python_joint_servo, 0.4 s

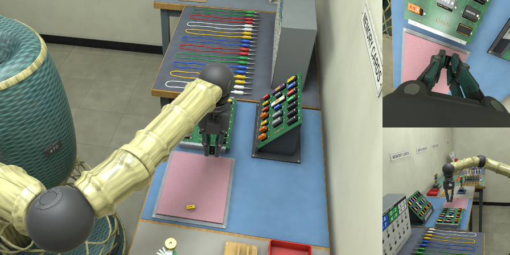R joints 105 7 91 97 106 91 -26, 601 234 76, 0 -1 -100, 90 44 -1, 15. Torso joints 468. Camera 989 -457 911, -40 60 -69, 83 55 0
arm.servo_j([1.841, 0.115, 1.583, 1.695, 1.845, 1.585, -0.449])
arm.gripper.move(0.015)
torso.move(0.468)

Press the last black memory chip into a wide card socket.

arm.servo_j([1.786, 0.000, 1.636, 1.609, 1.787, 1.624, -1.263])
arm.gripper.move(0.000)
